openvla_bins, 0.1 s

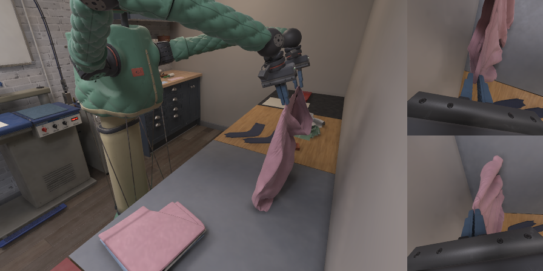R 293 -124 769, 39 84 37, -79 11 60, 2. L 433 -228 974, 22 97 11, -80 11 59, 11. Base. Camera 709, 0 -89 -45

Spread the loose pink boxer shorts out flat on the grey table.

122 134 135 128 128 127 1 122 134 135 128 128 128 13 128 128 128
